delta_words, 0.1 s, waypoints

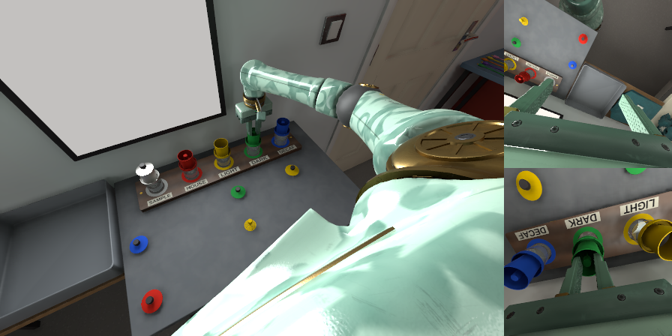R 6 509 561, -1 100 1, -89 0 -45, 21. L -342 161 89, 0 100 0, -75 0 -66, 110. Base. Head -41 52. Camera 631, 0 79 61, 100 0 0

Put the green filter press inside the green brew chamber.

R right 0 tipaway 0 open 1 L right 0 tipaway 0 B500500500 E501500
